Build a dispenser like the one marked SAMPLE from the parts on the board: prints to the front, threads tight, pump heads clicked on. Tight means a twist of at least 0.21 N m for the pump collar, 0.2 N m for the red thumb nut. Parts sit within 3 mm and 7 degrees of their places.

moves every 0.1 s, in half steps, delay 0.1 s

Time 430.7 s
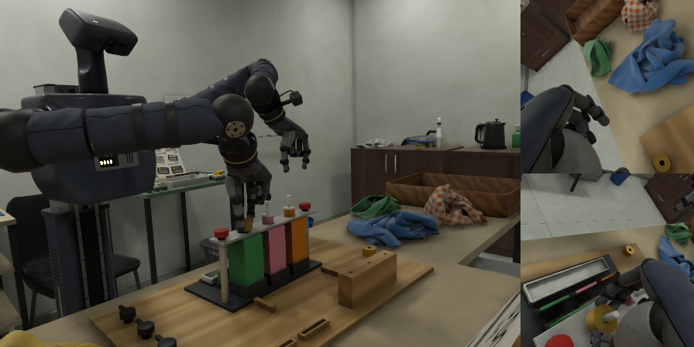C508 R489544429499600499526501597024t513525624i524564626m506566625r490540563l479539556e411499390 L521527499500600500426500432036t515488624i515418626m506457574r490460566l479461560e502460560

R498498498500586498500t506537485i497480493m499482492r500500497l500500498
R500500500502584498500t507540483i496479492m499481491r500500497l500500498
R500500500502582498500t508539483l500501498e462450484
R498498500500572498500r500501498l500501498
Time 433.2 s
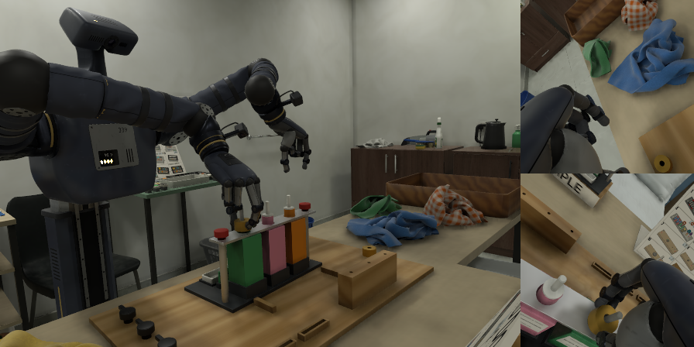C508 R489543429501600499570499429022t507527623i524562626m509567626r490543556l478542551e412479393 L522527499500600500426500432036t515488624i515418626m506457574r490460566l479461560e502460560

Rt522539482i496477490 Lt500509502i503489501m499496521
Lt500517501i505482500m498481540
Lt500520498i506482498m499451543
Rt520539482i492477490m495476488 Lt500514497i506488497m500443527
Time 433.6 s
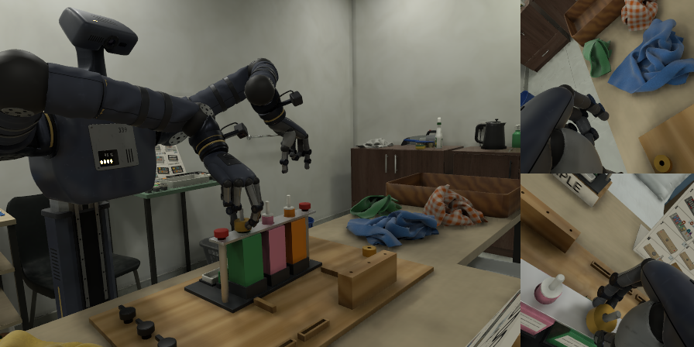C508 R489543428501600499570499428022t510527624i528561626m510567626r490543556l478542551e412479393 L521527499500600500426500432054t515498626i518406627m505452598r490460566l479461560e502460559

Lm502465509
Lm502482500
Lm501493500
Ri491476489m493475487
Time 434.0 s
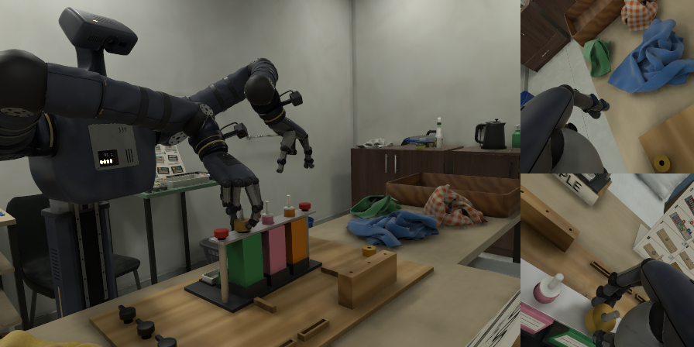C508 R489543428501600499570499428022t511526624i529561626m512566625r490543556l478542551e412479393 L521527499500600500426500432096t515512623i523398626m506399625r490460566l479461560e502460559

hold
Rt516537485i492477490m498478490 Lt500496501i500499500m500501500
R498498500500496502500t509517495i497489496m506493497 L498512500t500485502i500508500m500510500
R498498500500488502500t500499500i501499500m507504502 L498530500t500484501i500509500m500511500
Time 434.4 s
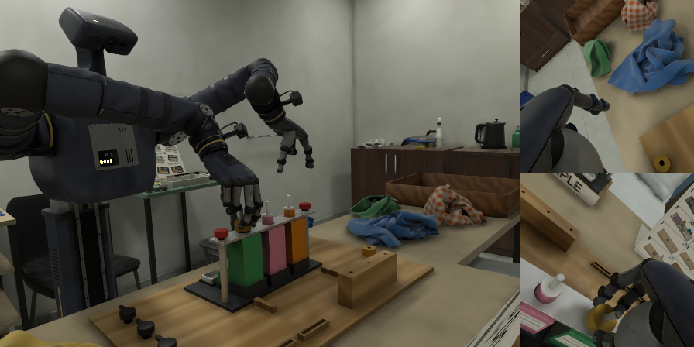C508 R489543429501600499570499429021t511527624i527563626m501562624r490543556l478542551e412479393 L521527499500600500426500432096t515511623i523398626m506394626r490460566l479461560e502460560

R500498504500482500500t497499499i501499499m502506501 L500556500t500488500i500509499m500511500
R502498506500480500500t496498499i500500499m502507501 L502576502t500490500i500509500m500511500
R502498504500482500500t498497500i500501499m502506500 L500588502i500510500m500512500e516532480
R500496502500488500500t501493500i500510499m501509500r500499502l500499501 L498590502t500495500i500504500m500505500e516532478
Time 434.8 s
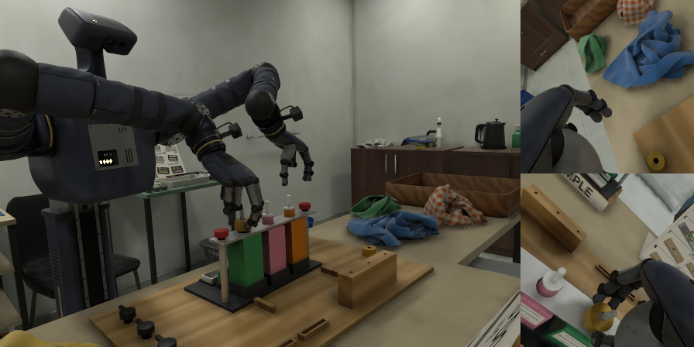C508 R488543428500600499576500436027t512524624i529566626m507567625r490543556l478542551e409479391 L521536499500600500426500432072t515495624i523409625m506407626r490460566l479461560e505465557

R498488498500494500500t503490501i497515500m499512500r500499504l501498505 L498588500i500503500m500505500e518544480
R498480498i497511500m498508500l500499503 L500588500t500498500i500500499m500502500e522564488
R494474490500490500500t502496500i496505500m498503500r500499506l501498504 L500582500t500501500m500501500e518560486
R486468476500476500500i498501500l501498503 L500570502t500498500i500501500m500502500e514558494
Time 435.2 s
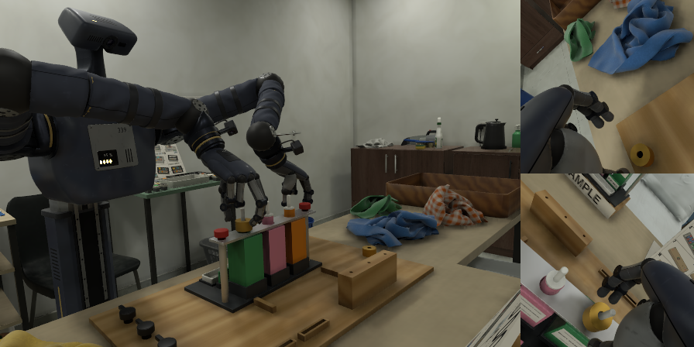C508 R488541428500600499581500442050t513515624i526579626m507580625r490542560l478540555e408478391 L521557499500600500426500432057t515488625i523417625m506417626r490460566l479461560e508475553

R473464454500458500500t501500500r500499504e422490457 L500550500t499500500m500501500e510548498
R459464432502444500500m500499500l500500502e393498447 L498534500t500497499i500503500m500502499
R453468421502434500500r500500502 L498518498t500501500i500501500m500500499
R451472417500432500500 L498508500t500501500
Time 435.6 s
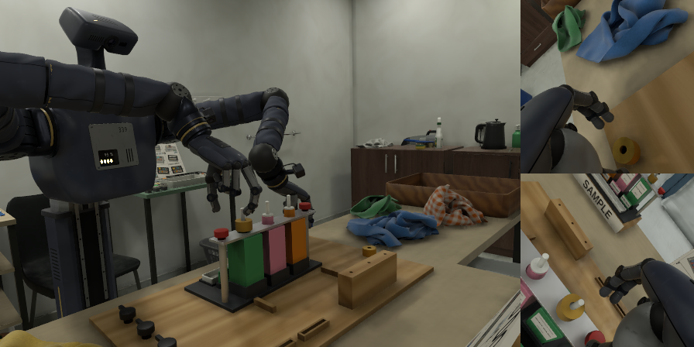C508 R483534420500600499594500467051t514514624i524580626m506580625r490540565l479538558e393476383 L522569499500600500426500432054t515487624i523418625m506418625r490460566l479461560e511484552

R453474417500434500500r500500501l500500501 Lm500499500
R455478420500434500500
R455480420500434500500
R453482417500432502500i499499500
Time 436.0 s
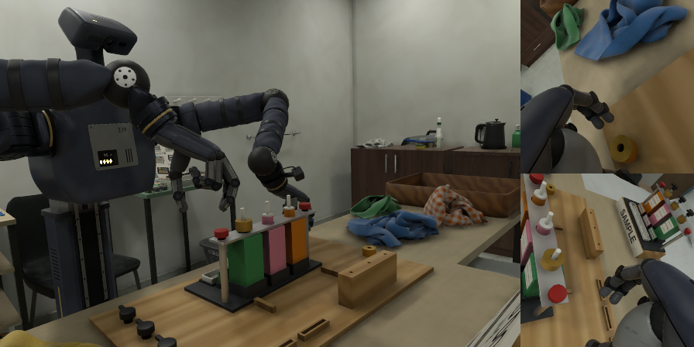C508 R474529404500600500600500509051t515514624i524580626m506579625r490541566l479539559e373482376 L521570499500600500426500432055t515488624i523418625m506418625r490460566l479461560e511485552

R455488424500436500500
R461494436500444500500e494514498
R471500450500456500500 L500500500
R482504466498468500500
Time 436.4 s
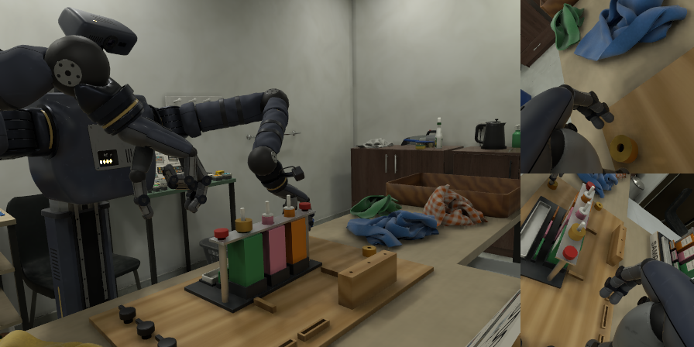C508 R465526388500600500585500553050t515514624i523579626m506579625r490541566l479539559e367488374 L521570499500600500426500432055t515488624i523418625m506418625r490460566l479461560e511485552

R490508482498482502500
hold
hold
R500500500500500500500 L500502500t500499500i500501500
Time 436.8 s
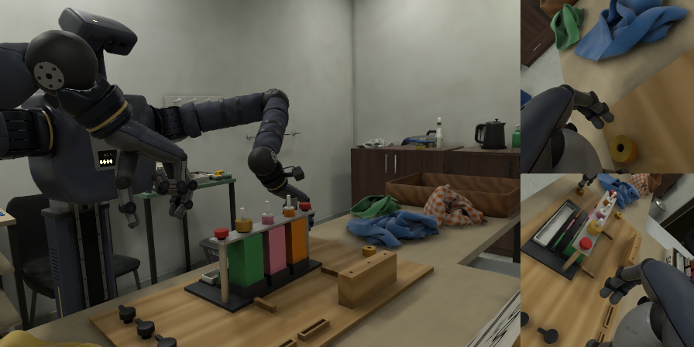C508 R461527381500600499573500568050t515514624i523579626m506579625r490541566l479539559e369489374 L521570499500600500426500432055t515488624i523418625m506418625r490460566l479461560e511485552

L498510500t500495500i500505500m500505500
L498520500
L498524500t500495500i500505500
L500524500t500496500i500505500m500504500e502522496
